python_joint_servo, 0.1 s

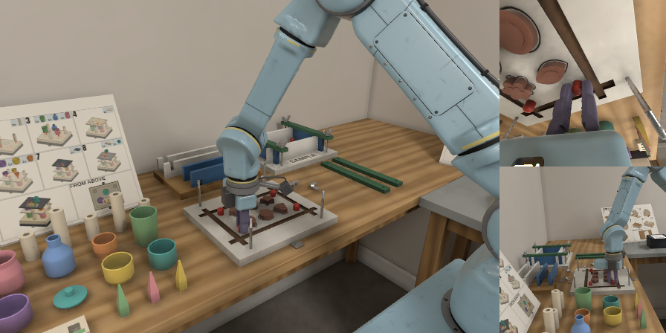R joints -13 40 10 113 -21 33 -52, 502 161 835, 0 0 -100, -97 25 0, 14. Torso joints 498. Camera -42 525 1251, 75 -53 -39, -58 -82 -1
arm.servo_j([-0.219, 0.698, 0.173, 1.975, -0.375, 0.568, -0.908])
arm.gripper.move(0.014)
torso.move(0.498)

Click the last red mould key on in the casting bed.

arm.servo_j([-0.218, 0.697, 0.173, 1.974, -0.374, 0.570, -0.910])
arm.gripper.move(0.025)
